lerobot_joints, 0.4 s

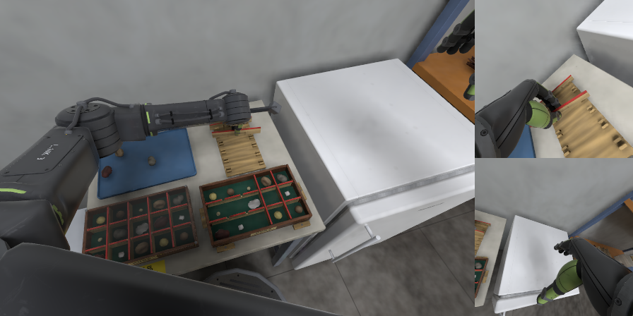R joints 95 58 -59 112 -104 98 -131, 471 -261 442, 0 0 -100, 100 0 0, 96, tips 15 -12 123, 21 106 124, 4 106 125, -13 107 122, -28 104 102. L joints 65 25 -86 84 30 -76 87, 577 117 86, 1 0 -100, -94 -33 -1, 0, tips 15 -37 124, 23 -52 125, 7 -52 125, -10 -41 59, -21 -40 54. Torso joints 463. Base. Head 12 56. Camera 94 13 659, 54 11 -83, 20 -98 0
{"right_j1.pos": 94.6, "right_j2.pos": 58.2, "right_j3.pos": -59.4, "right_j4.pos": 112.4, "right_j5.pos": -104.4, "right_j6.pos": 98.2, "right_j7.pos": -131.3, "right_grip.pos": 100, "right_thumb_x.pos": 14.9, "right_thumb_y.pos": -12.0, "right_thumb_z.pos": 123.1, "right_index_x.pos": 21.1, "right_index_y.pos": 105.6, "right_index_z.pos": 124.2, "right_middle_x.pos": 3.9, "right_middle_y.pos": 106.3, "right_middle_z.pos": 125.3, "right_ring_x.pos": -12.6, "right_ring_y.pos": 106.7, "right_ring_z.pos": 121.6, "right_little_x.pos": -28.2, "right_little_y.pos": 104.4, "right_little_z.pos": 102.2, "left_j1.pos": 64.6, "left_j2.pos": 25.1, "left_j3.pos": -85.7, "left_j4.pos": 83.7, "left_j5.pos": 29.8, "left_j6.pos": -76.1, "left_j7.pos": 86.8, "left_grip.pos": 0, "left_thumb_x.pos": 15.0, "left_thumb_y.pos": -36.7, "left_thumb_z.pos": 124.4, "left_index_x.pos": 23.4, "left_index_y.pos": -52.0, "left_index_z.pos": 125.4, "left_middle_x.pos": 6.8, "left_middle_y.pos": -52.2, "left_middle_z.pos": 125.5, "left_ring_x.pos": -10.3, "left_ring_y.pos": -41.1, "left_ring_z.pos": 59.4, "left_little_x.pos": -21.5, "left_little_y.pos": -40.2, "left_little_z.pos": 54.2, "t1.pos": 462.6, "forward.pos": 0.0, "left.pos": 0.0, "turn_left.pos": 0.0, "pan.pos": 11.7, "tilt.pos": 56.1}

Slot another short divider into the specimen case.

{"right_j1.pos": 94.6, "right_j2.pos": 58.1, "right_j3.pos": -59.4, "right_j4.pos": 112.3, "right_j5.pos": -104.5, "right_j6.pos": 98.2, "right_j7.pos": -131.3, "right_grip.pos": 100, "right_thumb_x.pos": 14.9, "right_thumb_y.pos": -12.0, "right_thumb_z.pos": 123.1, "right_index_x.pos": 21.1, "right_index_y.pos": 105.6, "right_index_z.pos": 124.3, "right_middle_x.pos": 3.9, "right_middle_y.pos": 106.3, "right_middle_z.pos": 125.3, "right_ring_x.pos": -12.6, "right_ring_y.pos": 106.7, "right_ring_z.pos": 121.6, "right_little_x.pos": -28.2, "right_little_y.pos": 104.3, "right_little_z.pos": 102.2, "left_j1.pos": 64.1, "left_j2.pos": 31.9, "left_j3.pos": -87.5, "left_j4.pos": 96.9, "left_j5.pos": 30.0, "left_j6.pos": -70.8, "left_j7.pos": 77.9, "left_grip.pos": 0, "left_thumb_x.pos": 15.3, "left_thumb_y.pos": -42.4, "left_thumb_z.pos": 122.7, "left_index_x.pos": 22.7, "left_index_y.pos": -48.5, "left_index_z.pos": 124.9, "left_middle_x.pos": 6.0, "left_middle_y.pos": -49.7, "left_middle_z.pos": 124.0, "left_ring_x.pos": -10.0, "left_ring_y.pos": -40.8, "left_ring_z.pos": 59.8, "left_little_x.pos": -20.9, "left_little_y.pos": -39.7, "left_little_z.pos": 54.5, "t1.pos": 462.6, "forward.pos": 0.1, "left.pos": 0.2, "turn_left.pos": 0.0, "pan.pos": 11.7, "tilt.pos": 56.1}
